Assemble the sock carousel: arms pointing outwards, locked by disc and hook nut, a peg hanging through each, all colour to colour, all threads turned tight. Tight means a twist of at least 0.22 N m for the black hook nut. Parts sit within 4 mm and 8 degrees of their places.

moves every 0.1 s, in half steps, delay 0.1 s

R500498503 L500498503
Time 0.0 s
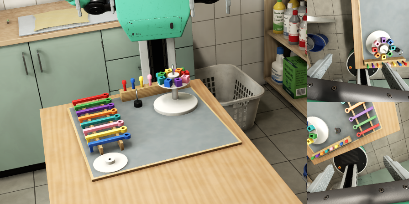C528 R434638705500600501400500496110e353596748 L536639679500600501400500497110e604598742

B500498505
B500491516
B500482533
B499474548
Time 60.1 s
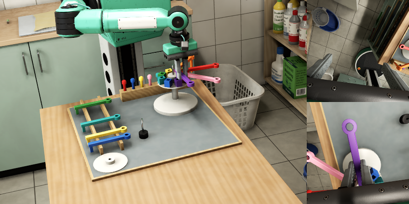C528 R507689662500600500406500466013e415631672 L592639725500600501410500455110e605607815

R496498501
hold
R494498499
R493498501
hold
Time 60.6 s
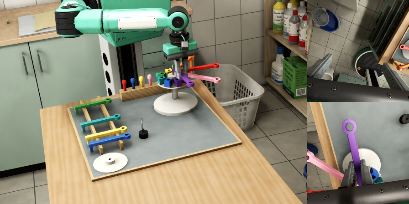C528 R507689662499600500406500466013e415631672 L592639725500600501411500455110e605607815

hold
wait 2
R497502503
R498506504
R498508504
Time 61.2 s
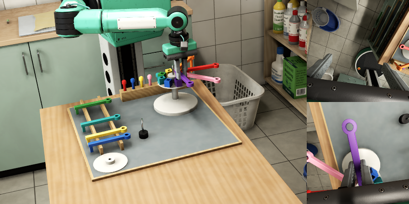C528 R507689662499600500406500466013e414631672 L592639725500600501411500455110e605607815

R497510503
R496510501
R497510500
R497512500500500500500
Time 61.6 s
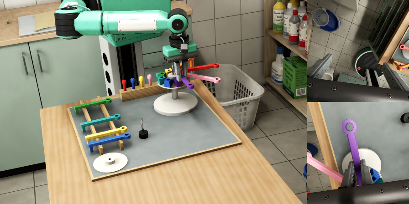C528 R507692663500600500406500466013e414632671 L592639726500600501411500455110e605607815

R496510501
R496510501
R496510501
R496510501
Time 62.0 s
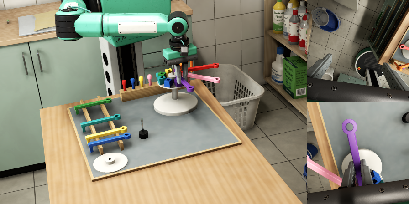C528 R507694663500600501406500467013e414633671 L592639725500600501411500455110e605607815

R496508501
hold
hold
R496500501
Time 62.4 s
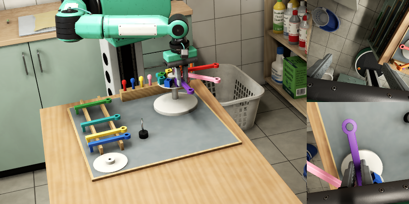C528 R507696663500600501406500467013e415634671 L592639725500600501411500455110e605607815

hold
R496500501500500500514
hold
hold
hold
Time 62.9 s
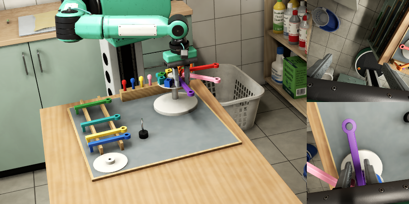C528 R507696663500600501406500467027e414635671 L592639725500600501410500455110e605607815

R498486501
R496462501500504500500
R488446504500516500500
R472454507499538498500
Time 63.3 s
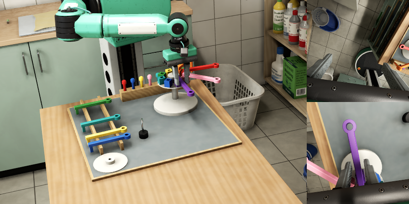C528 R507693662499600501405500468027e414633671 L592639725500600501410500455110e605607815

R455470511499562498500e460474501
R438488512500588500500
R427498515502604499503
R426506516502610499500
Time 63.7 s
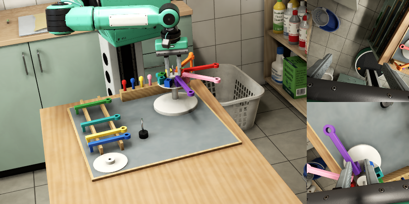C528 R498687664500600500401500510027e406627672 L592639726500600501410500455110e605607815

R426510516502610499500e433492505
R423516516500612500500e429492508
R424518517500612500503e433494510
R424520517502612499500
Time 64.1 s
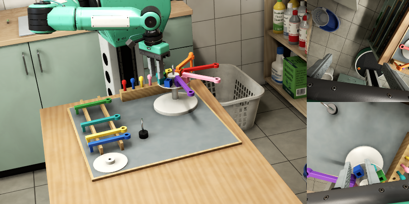C528 R483689668500600500438500579030e390626673 L592639725500600501411500455110e605607815

R426522516502612499500
R424520515500612500500
R423522516501612502500e435502519
R426520516502612499500e435502521
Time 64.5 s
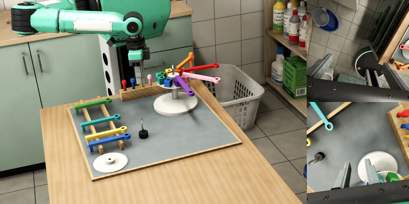C528 R467694671500600500516500599031e375626676 L592639725500600501411500455110e605607815

R426520516502612499500e432508524
R424522517500612500500e436512526
R424524517500612500500e436514529
R426520516500612500500e435514531
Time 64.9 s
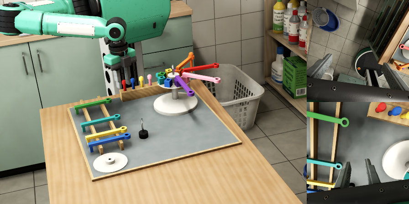C528 R452699674500600500582500557031e360628681 L591639725500600501411500455110e605607815

R426520516502612499500
R424522517500612500500
R424522517500612500500
R426522516500612500500e438524545
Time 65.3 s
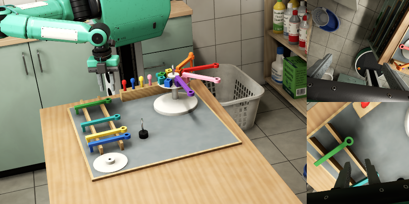C528 R436703678500600500598500478031e345632689 L591639725500600501411500455110e605607815

R429520516502606499500e445522547
R437518515502594499500
R449514513500576500500
R465510510501554502500
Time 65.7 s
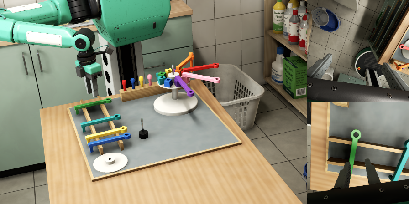C528 R421708681501600500556500417031e331638700 L591639725500600501410500455110e605607815

R481504505501532502500
R491500502500514500500
hold
hold
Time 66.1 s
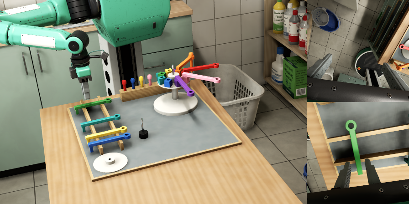C528 R416709682500600500531500405031e327641704 L591639725500600501411500455110e605607815

hold
hold
R501500502
R504500502
hold
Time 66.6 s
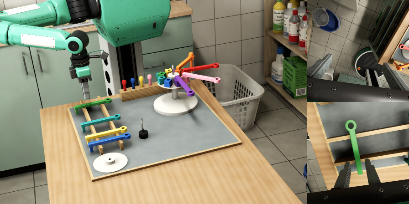C528 R416710682500600500531500405031e327641704 L591639725500600501410500455110e605607814

R503498503
hold
hold
R500518503
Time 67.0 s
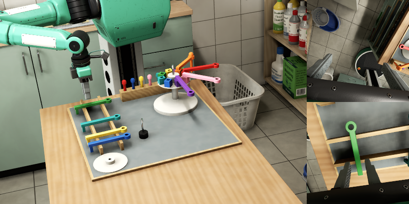C528 R417709682500600500531500405031e328641703 L591639725500600501411500455110e605607815

R500538503500500500497
R497544503
R498540501
R500530503
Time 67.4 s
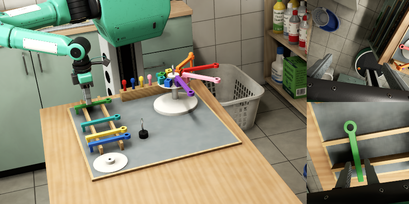C528 R417717682500600500531500405028e328642702 L591639725500600501411500455110e605607815

R500518503500500500496
R498506501
R500500503500500500476
R500498503
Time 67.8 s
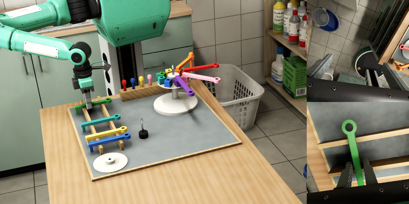C528 R417721682500600500531500405015e329643702 L591639725500600501410500455110e605607815

hold
hold
R500494503
R501472502500498500500e500488500
R505446503500492500500e498480501
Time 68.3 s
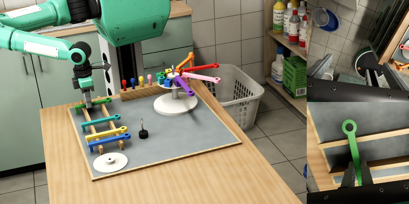C528 R417720682500600501531501405013e329643702 L591639725500600501411500455110e605607815

R522428508498476501500
R540424511498456501500
R563432514500434500500
R577446515500418500500e565456447
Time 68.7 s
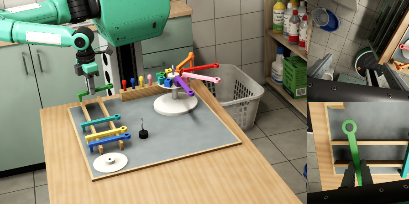C528 R423705683500600500552500415013e331638700 L591639725500600501411500455110e605607815

R583458518500408500500e579452445
R583466520500408500500
R583470520500408500500
R582470519500406500500
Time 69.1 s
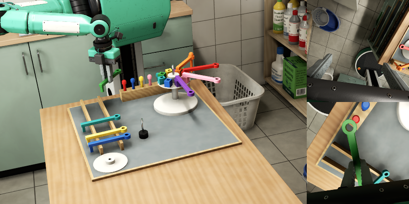C528 R440697687499600500594501465013e346629689 L592639725500600501411500455110e605607814

R582470519500406500500e588474460
R582472519502408499500e586474467
R582472519500408500500e586478469
R582472519500408500500e588484473
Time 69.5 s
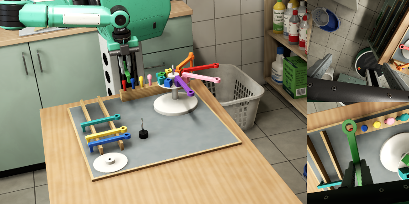C528 R457691690499600500595501532013e364623680 L591639725500600501410500455110e605607815

R579472519499412498500e582488478
R569476516500420497500e574494484
R554484513500434500500
R539494510500452500500
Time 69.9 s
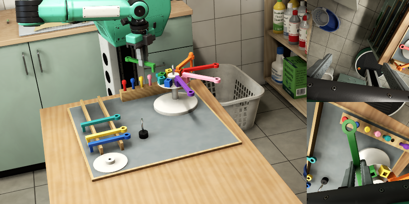C528 R474686693500600500559500581013e382620676 L592639725500600501411500455110e605607815

R522508508500472500500
R508518504499486498500
R501514502
hold
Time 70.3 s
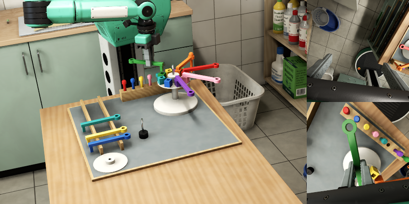C528 R478689694500600500543501590013e389621674 L592639725500600501410500455110e605607815

hold
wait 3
R494500499
hold
hold
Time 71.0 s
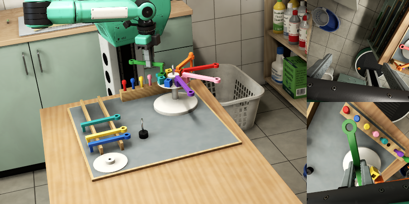C528 R478689694500600499543501590013e389621674 L592639725500600501411500455110e605607815

R498498501
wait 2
R498500504
R499502506502502499500
R499504506
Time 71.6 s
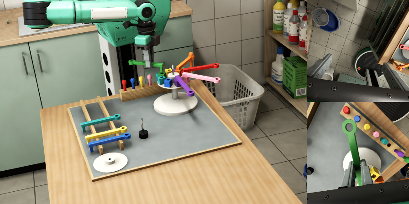C528 R478689694500600500543500590013e388622674 L592639725500600501411500455110e605607815

R500504503
R498506501
R498508501
R498510501
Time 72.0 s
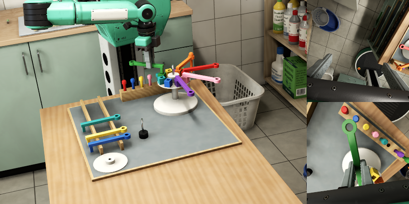C528 R478690695500600500544500590013e389622674 L592639725500600501410500455110e605607815

R498510501
R498512501
R496512501
R496510501
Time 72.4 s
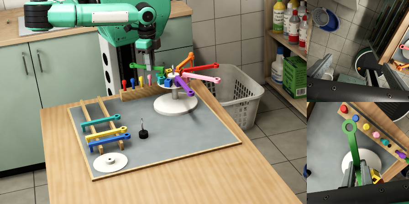C528 R478693695500600500544500590013e389624673 L592639725500600501410500455110e605607815

R498510501
R498510501
R498510501
hold
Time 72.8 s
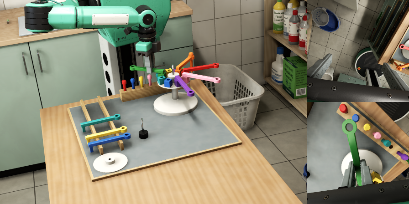C528 R478695695500600500544500590013e389625673 L592639725500600501410500455110e605607815

hold
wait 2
R497500503500500500514
hold
hold
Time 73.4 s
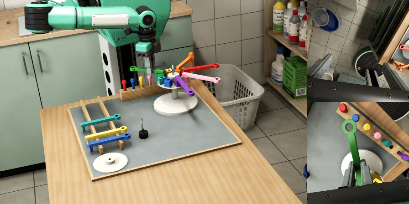C528 R478696695501600500544500590023e389625673 L592639725500600501411500455110e605607815

hold
R497484500
R497460497500502500500e494480505
R492448486500512500500e486474508
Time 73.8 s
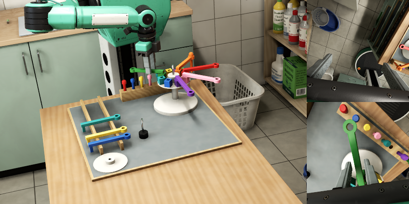C528 R478694695500600500544500590027e389625673 L592639725500600501411500455110e605607815

R482456471500526500500e476482509
R470476447500546500503e463492509
R459496420500568500500
R449512402500582500500
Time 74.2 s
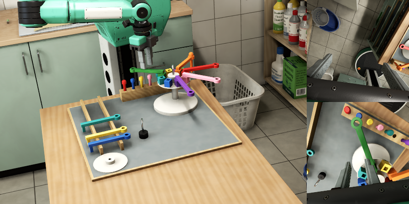C528 R474687686500600500565500576030e384621675 L592639726500600501410500455110e605607815

R446524395500588500500
R445532393500590500500
R445534393500590500500e467516506
R445534393498590501503
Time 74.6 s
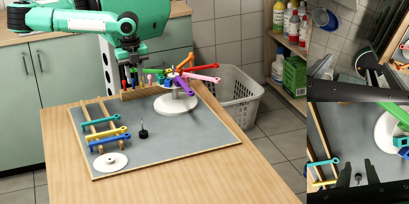C528 R463693664500600501598500522030e373625677 L591639725500600501411500455110e605607815

R448534393498592501500
R448536393499592498500
R446534392499590498500
R447534396500588500500e508516494
